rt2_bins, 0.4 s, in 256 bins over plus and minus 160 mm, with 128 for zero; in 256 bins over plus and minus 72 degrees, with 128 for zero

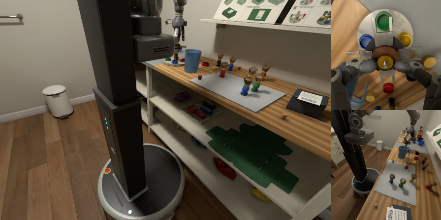R 599 373 1014, 1 0 -100, 82 58 0, 32, tips 0 -29 158, 30 123 158, 0 26 161, -30 119 162. Base. Camera -310 -583 1226, 54 64 -55, 77 -63 3

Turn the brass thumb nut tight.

0 127 128 128 128 128 212 204 128 129 128 128 128 128 128 127 128 128 128 128 128 128 128
